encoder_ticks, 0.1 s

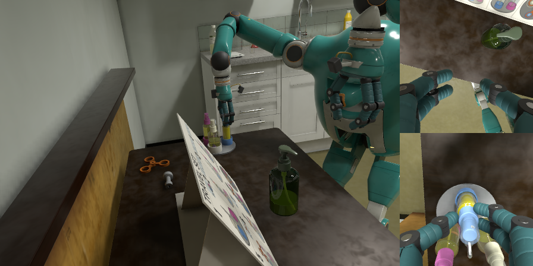R joints 46 118 -30 129 -74 65 152, 363 -380 106, 1 2 -100, 42 91 3, 20, tips 0 -19 144, 12 17 146, -12 19 146. L joints 119 65 -60 99 -77 102 -45, 513 149 280, 9 -8 -99, -33 -94 5, 35, tips 0 27 145, 12 -26 146, -12 -25 146. Torso joints 382. Base. Camera 1116 398 527, -57 -72 -39, -75 65 -11
2570,3393,1707,3516,1203,2789,3777,20,0,-19,144,12,17,146,-12,19,146,3400,2790,1366,3176,1177,3203,1539,35,0,27,145,12,-26,146,-12,-25,146,382,0,0,2048

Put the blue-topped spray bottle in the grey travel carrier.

2570,3392,1707,3516,1202,2789,3777,35,0,-27,144,12,27,146,-12,27,146,3400,2790,1366,3176,1177,3203,1539,36,0,27,145,12,-27,146,-12,-26,146,382,0,0,2048
